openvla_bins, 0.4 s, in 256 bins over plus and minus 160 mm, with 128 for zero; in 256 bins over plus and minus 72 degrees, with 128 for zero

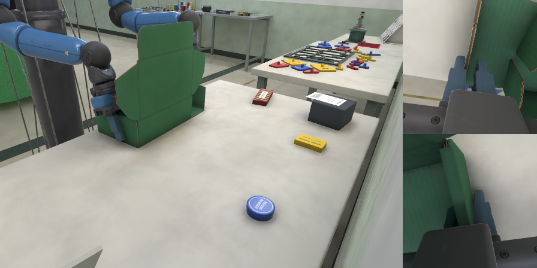R -222 3 803, 24 93 27, -58 36 -73, 14. L -53 -176 1045, -6 90 44, -55 34 -77, 14. Base. Camera 408, 4 -88 -47

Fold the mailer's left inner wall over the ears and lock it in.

128 128 128 128 128 128 25 127 133 129 133 130 125 0 128 128 128
